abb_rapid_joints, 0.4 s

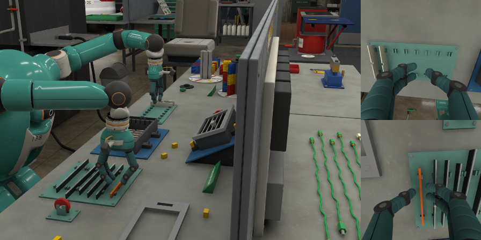R joints 118 77 -88 77 -75 90 25, 580 -363 42, -5 0 -100, -100 1 5, 19, tips 0 -19 145, 12 17 147, -12 17 147. L joints 118 84 -77 105 -78 96 -43, 499 298 78, -1 7 -100, -1 -100 -7, 17, tips 0 18 146, 12 -16 147, -12 -17 147. Torso joints 372. Base. Camera 972 -1312 554, -21 92 -32, 97 22 0
T_ROB_R: MoveAbsJ [118.3,77.4,-88.1,77.1,-74.9,90.0,25.3], vmax, fine, tool0;
T_ROB_R: g_MoveTo 19.0;
T_ROB_R: Set_thumb [0.0,-18.7,145.5];
T_ROB_R: Set_index [11.5,17.5,146.5];
T_ROB_R: Set_middle [-11.5,17.5,146.5];
T_ROB_L: MoveAbsJ [117.7,83.9,-76.8,104.9,-77.6,95.7,-42.7], vmax, fine, tool0;
T_ROB_L: g_MoveTo 17.3;
T_ROB_L: Set_thumb [0.0,17.9,145.7];
T_ROB_L: Set_index [11.5,-16.3,146.7];
T_ROB_L: Set_middle [-11.5,-16.6,146.8];
Set_torso [372.0];
Set_base [0.0,0.0,0.0];

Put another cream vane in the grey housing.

T_ROB_R: MoveAbsJ [118.3,77.4,-88.1,77.1,-75.0,90.0,25.3], vmax, fine, tool0;
T_ROB_R: g_MoveTo 19.3;
T_ROB_R: Set_thumb [0.0,-19.1,145.5];
T_ROB_R: Set_index [11.5,17.6,147.0];
T_ROB_R: Set_middle [-11.5,17.6,147.0];
T_ROB_L: MoveAbsJ [111.5,94.9,-77.2,99.6,-79.0,92.4,-60.1], vmax, fine, tool0;
T_ROB_L: g_MoveTo 17.1;
T_ROB_L: Set_thumb [0.0,18.0,145.7];
T_ROB_L: Set_index [11.5,-16.0,147.0];
T_ROB_L: Set_middle [-11.5,-16.7,146.7];
